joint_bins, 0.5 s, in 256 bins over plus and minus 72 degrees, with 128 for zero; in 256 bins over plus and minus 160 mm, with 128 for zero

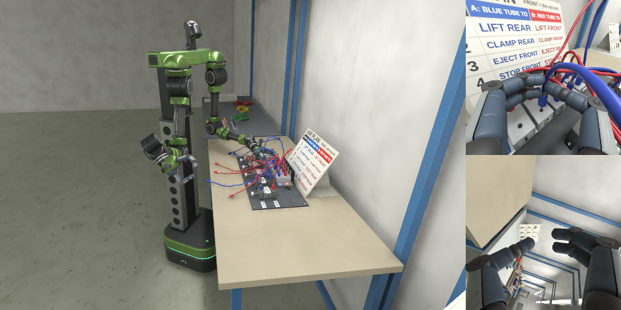R joints 75 13 114 40 -100 -80, 403 -612 281, 97 18 -16, 8 42 91, 24, tips 0 -21 130, 12 20 130, -12 20 131. L joints -17 -11 103 73 -34 19, 581 20 123, 97 -17 -16, -17 -98 -3, 0, tips 0 10 130, 12 -6 131, -12 -8 131. Torso joints 661. Base. Camera 961 -1466 804, -37 83 -40, 91 41 0

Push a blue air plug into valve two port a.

128 128 128 128 128 128 49 128 128 128 128 128 128 128 128 128 128 128 124 132 128 123 1 128 128 128 128 128 128 128 128 128 128 128 128 128
